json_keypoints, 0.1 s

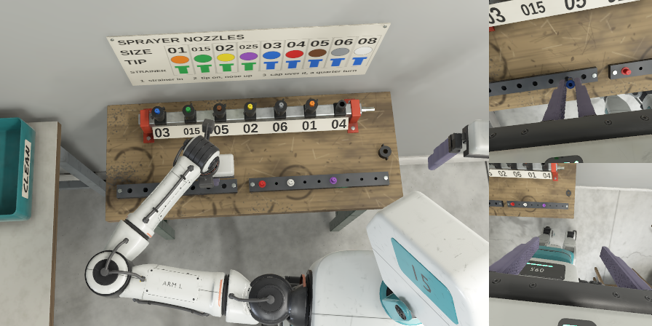R 299 -100 494, 0 0 -100, 0 -100 0, 128. L 333 397 75, 0 0 -100, 11 -99 0, 18. Base. Camera 46 279 1399, 25 2 -97, 6 -100 -1
{"right": {"points": [299.2, -99.7, 614.4, 299.2, -25.6, 494.4, 299.2, -173.6, 494.3]}, "left": {"points": [333.3, 397.5, 195.4, 335.2, 378.4, 75.3, 331.1, 416.5, 75.4]}, "base": [0.0, 0.0, 0.000]}

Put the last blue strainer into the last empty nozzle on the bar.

{"right": {"points": [300.1, -100.0, 614.1, 300.0, -25.9, 494.2, 300.0, -173.9, 494.1]}, "left": {"points": [355.9, 362.6, 219.3, 357.2, 345.4, 99.3, 353.5, 380.1, 99.4]}}
